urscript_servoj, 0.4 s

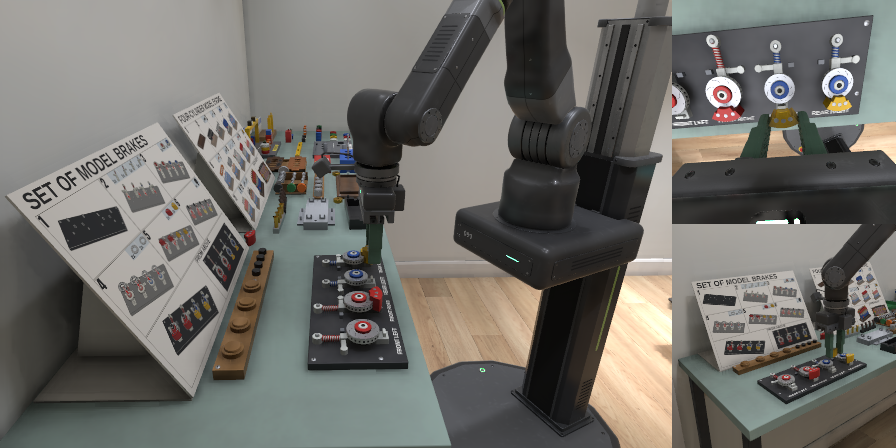R joints -14 37 103 -1 41 39, 478 35 78, 0 -1 -100, -41 -91 1, 32. Torso joints 472. Base. Camera 825 612 405, -40 -83 -38, -90 43 0
servoj([-0.2424, 0.6389, 1.7934, -0.0123, 0.7095, 0.6785])
rq_move(182)
set_torso([0.472])
set_base([0.000, 0.000, 0.0000])

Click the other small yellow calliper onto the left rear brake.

servoj([-0.2560, 0.6851, 1.8053, -0.0134, 0.6531, 0.6933])
rq_move(255)
set_base([0.000, 0.000, 0.0001])
